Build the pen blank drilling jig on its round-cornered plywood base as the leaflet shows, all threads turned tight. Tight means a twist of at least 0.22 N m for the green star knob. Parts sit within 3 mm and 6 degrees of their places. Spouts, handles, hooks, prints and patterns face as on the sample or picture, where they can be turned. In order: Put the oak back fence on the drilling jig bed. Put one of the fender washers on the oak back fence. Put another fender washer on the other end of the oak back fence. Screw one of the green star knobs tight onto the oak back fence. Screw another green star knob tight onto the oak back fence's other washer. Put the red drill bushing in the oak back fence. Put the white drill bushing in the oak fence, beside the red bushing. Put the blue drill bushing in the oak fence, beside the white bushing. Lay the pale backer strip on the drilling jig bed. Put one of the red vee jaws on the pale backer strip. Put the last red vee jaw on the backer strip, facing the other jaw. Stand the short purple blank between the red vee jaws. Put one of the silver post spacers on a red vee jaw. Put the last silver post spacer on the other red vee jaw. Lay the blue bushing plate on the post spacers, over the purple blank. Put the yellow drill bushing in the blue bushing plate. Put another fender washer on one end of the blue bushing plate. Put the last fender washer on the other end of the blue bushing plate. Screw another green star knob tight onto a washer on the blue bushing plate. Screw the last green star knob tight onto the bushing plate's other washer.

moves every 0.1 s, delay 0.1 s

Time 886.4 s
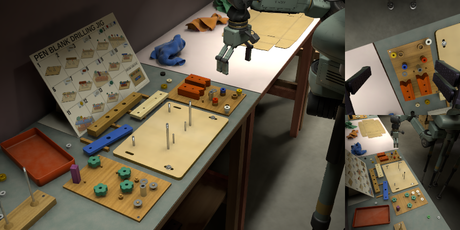C534 R551667577500600500426500432120e637627594

hold
B499502503
B498508510
B496517521
B494525531
B493531539
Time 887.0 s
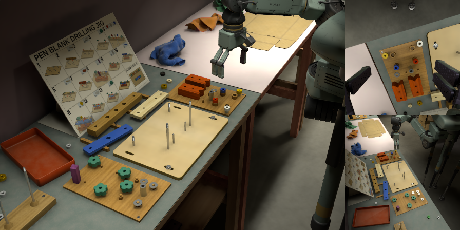C534 R544667568500600500429500429120e632627590

B492535543
B490538546
B490537546
B491535545
B492530539
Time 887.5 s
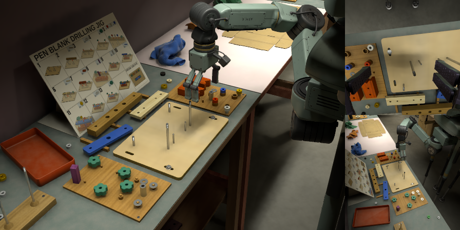C534 R519667532500600500442500419120e603627569

B494525531
B496518523
B498511513
hold
hold
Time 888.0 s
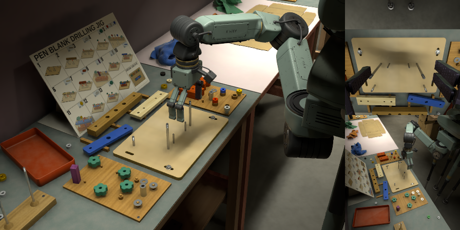C534 R509667510500600501450500414120e586627553

hold
hold
hold
R496491502500503500460
R490484506500507500460
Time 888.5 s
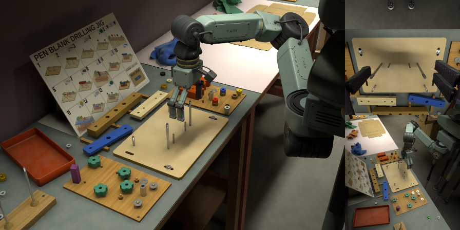C534 R509667511500600500449500414120e587627553

R477488515500517500460
R464498524500526500460e477495497
R457506528500531500460e469504500
R456511528500532500460
R456512529501533500460
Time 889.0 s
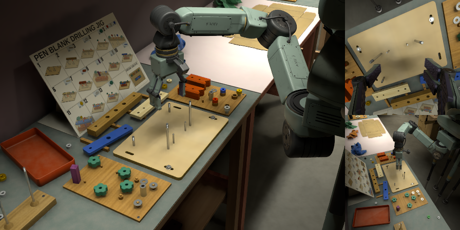C534 R492664522501600499419500442084e577624551

R455512529501533501500
R456512528501532501500e466509496
R455513529501532501500e461516496
R454514529501533501500e460514492
R456514528501532501500
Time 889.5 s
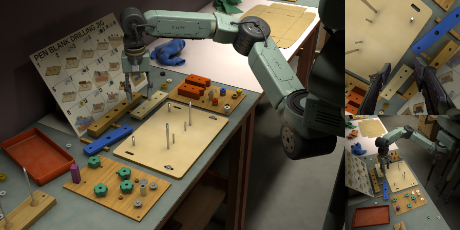C534 R468670537501600499400501499049e558627548

R458515528501531501500
R460517527501530501500
R470517519501522501500
R481516511501513501500
R491510506501506501500
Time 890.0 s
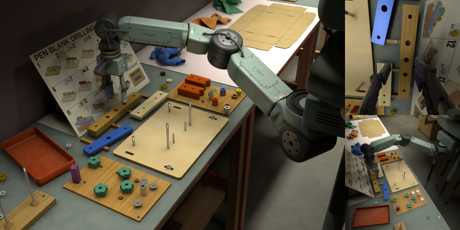C534 R449678549501600499412501547049e537633540

R497504502501502500500
hold
R500500499
R500502500
R500509499
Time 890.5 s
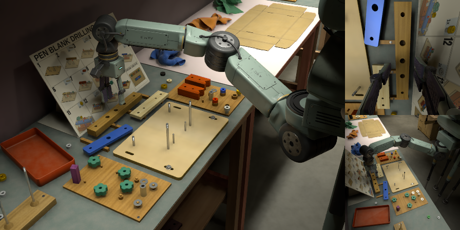C534 R447680550501600500413500550049e535635539

R500517499
R499523499
R499523500500500501500
R500518500
R501513500
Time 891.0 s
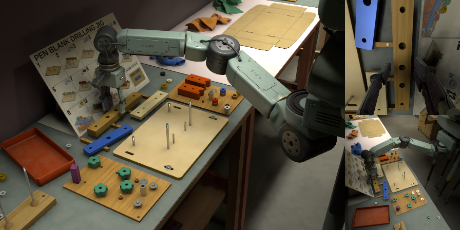C534 R447690550500600500413500550049e536638541

R500507500
R500502500
hold
hold
hold
R500500500500500500460
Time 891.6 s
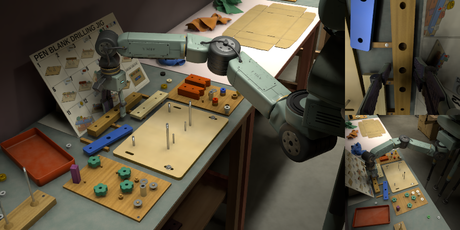C534 R447692550500600500413500550049e537640542

R500500500500500500460
R500500500500500500460
R500500500500500500460
hold
hold
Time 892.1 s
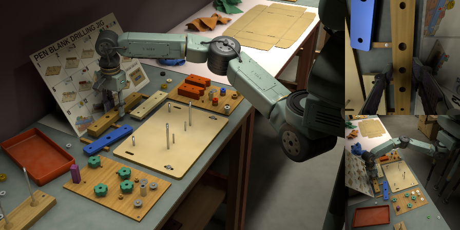C534 R447692550500600500413500550037e537640542

hold
hold
R500498500
R501490499
R505480497
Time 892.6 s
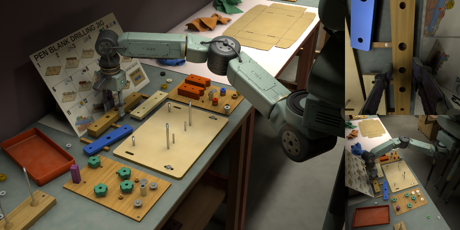C534 R447692550500600500413500550037e537640542

R519475489
R533476481
R541481476
R545485474
R547490473
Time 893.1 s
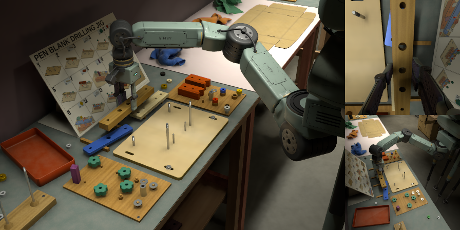C534 R462681541499600501413499550037e549632546

R545495474e536501513
R533502480e523509511
R520509488
R509508495
hold
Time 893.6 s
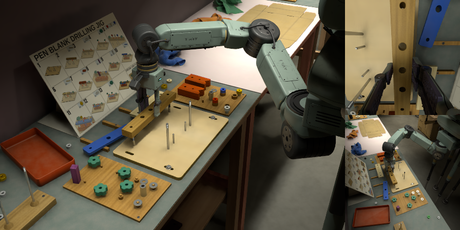C534 R479681531500600500413499550037e566631552

hold
R500499499
R500500499
R500503500
R500507500
R500508500
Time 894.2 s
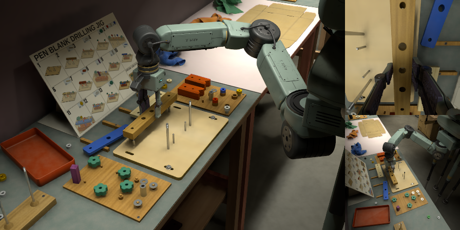C534 R480682531500600500413500550037e567632553

R500508500
R500507500
R500507500
R500507500
R500507500
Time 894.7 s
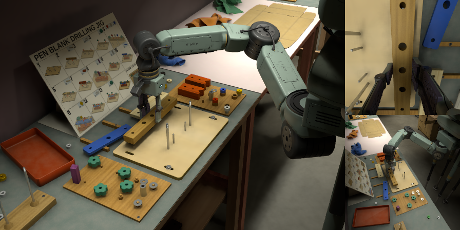C534 R480686531500600500413500550037e567634553

R500504500
R500501500
hold
hold
R500505500
R500511500
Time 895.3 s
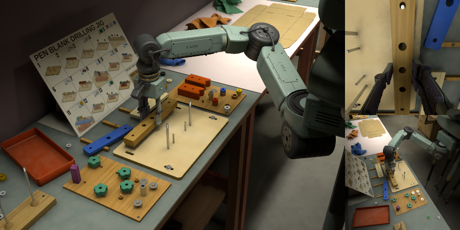C534 R479688531500600500413500550037e567635554

R500511500
R500507500
R500504500
hold
hold
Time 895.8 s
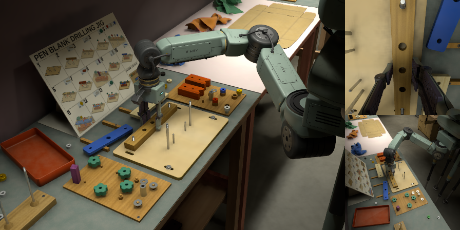C534 R479693531500600500413500550037e567637554

R500501500500500499511
hold
R500501500500500500500
hold
hold
